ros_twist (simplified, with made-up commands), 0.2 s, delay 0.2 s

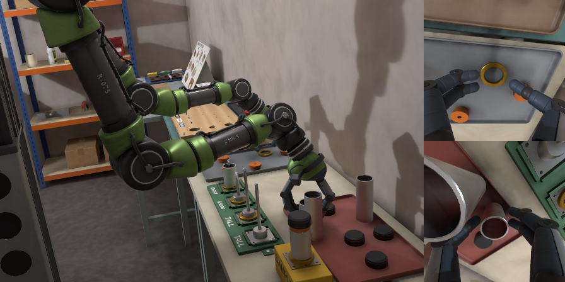R 557 -188 882, -2 1 -100, -73 69 3, 48, tips 0 -33 146, 12 32 146, -12 32 147. L 664 295 865, 5 -1 -100, 99 -12 5, 46, tips 0 32 129, 12 -31 131, -12 -31 131. Base. Camera 68 -1099 1439, 27 91 -33, 94 -31 -10

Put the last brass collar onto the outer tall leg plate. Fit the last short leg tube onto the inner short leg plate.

right_twist: {linear: {x: 0.000, y: 0.000, z: 0.000}, angular: {x: 0.00, y: 0.00, z: 0.00}}
right_gripper: {position: 0.048}
right_thumb: {thumb_x: 0.000, thumb_y: 0.000, thumb_z: 0.000}
right_index: {index_x: 0.000, index_y: 0.000, index_z: 0.000}
right_middle: {middle_x: 0.000, middle_y: 0.000, middle_z: 0.000}
left_twist: {linear: {x: -0.001, y: -0.001, z: -0.021}, angular: {x: 0.00, y: 0.00, z: 0.00}}
left_gripper: {position: 0.045}
left_thumb: {thumb_x: 0.000, thumb_y: 0.000, thumb_z: 0.000}
left_index: {index_x: 0.000, index_y: 0.000, index_z: 0.000}
left_middle: {middle_x: 0.000, middle_y: 0.000, middle_z: 0.000}
cmd_vel: {linear: {x: 0.000, y: 0.000}, angular: {z: 0.00}}
